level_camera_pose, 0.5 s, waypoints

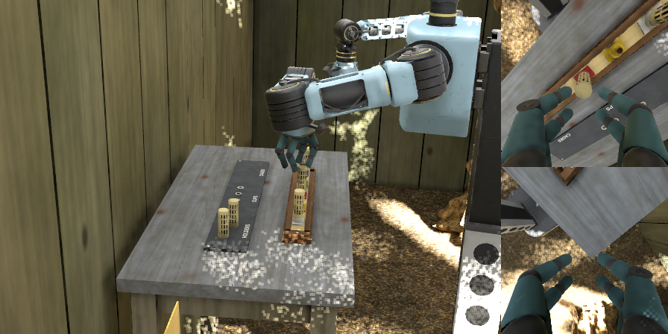R 291 556 2069, 0 100 0, -66 0 75, 34, tips 18 -25 131, 19 25 131, -19 25 131, -19 -26 131. L 129 622 1714, 0 100 2, -74 1 -67, 34, tips 18 26 131, 19 -25 131, -19 -25 131, -19 25 131. Base. Camera 734, 0 35 94, 100 -1 0
R573639767500600500434500575034t500500500i500500500m500500500r500500500 L532655678500600502426501433034t500500500i500500500m500500500r500500500 B500500500

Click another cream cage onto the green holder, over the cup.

R573639767500600500434500575035 L521637667500600501409501458036m500499500
